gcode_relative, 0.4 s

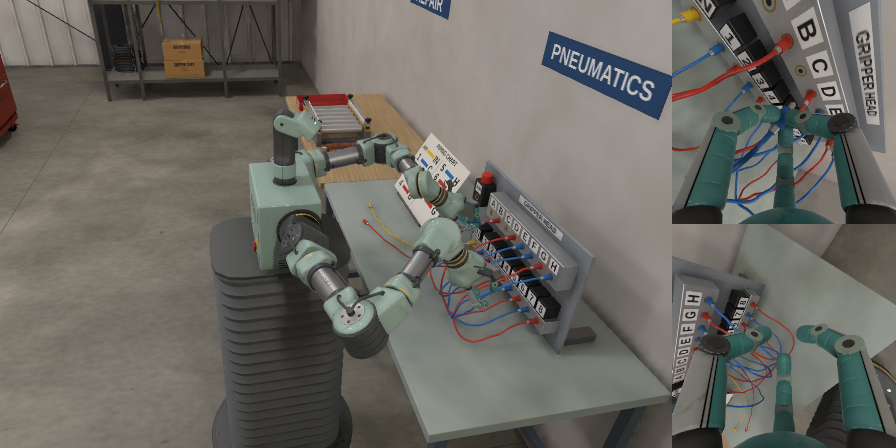R 451 -432 328, 61 0 -79, -79 0 -61, 32, tips 0 -24 146, 21 12 147, -20 12 147. L 623 -49 286, 81 -10 -58, 58 1 81, 9, tips 0 10 142, 13 -6 144, -13 -5 144. Base. Camera -150 -1290 1112, 21 83 -52, 97 -23 4

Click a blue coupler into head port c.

T1 G91 G1 X0.0 Y0.0 Z0.0 A0.0 B0.0 C0.0 S31.3
T2 G91 G1 X47.7 Y-2.3 Z-15.6 A-0.2 B0.4 C0.7 S0.0
T2 M100 (index) -1.2 -0.3 0.0
T2 M100 (middle) 1.1 -0.3 -0.2
